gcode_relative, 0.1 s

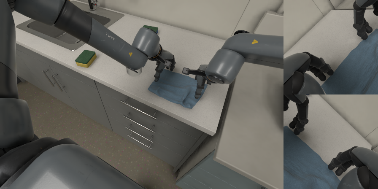R 579 36 35, 2 0 -100, 98 19 2, 81, tips 16 -2 124, 28 96 125, 6 96 125, -13 40 67. L 579 194 33, 0 -1 -100, -98 20 -1, 81, tips 16 2 124, 28 -95 125, 6 -96 125, -13 -40 67. Camera 115 38 489, 53 31 -79, 50 -87 0

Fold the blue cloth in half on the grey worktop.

T1 G91 G1 X0.1 Y0.1 Z-2.4 A0.0 B0.0 C0.0 S81.6
T2 G91 G1 X0.1 Y0.1 Z-2.1 A0.0 B0.0 C0.0 S81.4
